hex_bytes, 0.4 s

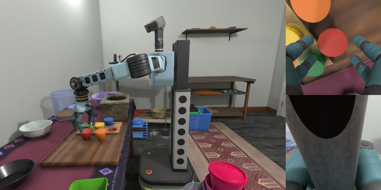R -333 29 1459, -96 5 -26, -26 0 97, 0, tips 19 12 115, 19 -17 84, -19 -20 80, -19 10 103. L -303 315 695, 0 100 0, -50 0 -87, 59, tips 18 38 131, 19 -38 131, -19 -38 131, -19 38 131. Base. Camera 1106, 0 22 97, 100 2 0

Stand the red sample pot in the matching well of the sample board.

800800800800800800FFF8008008008008008008008008008008008007F98018E0800800800784800800800800800800800800800800800800800800800
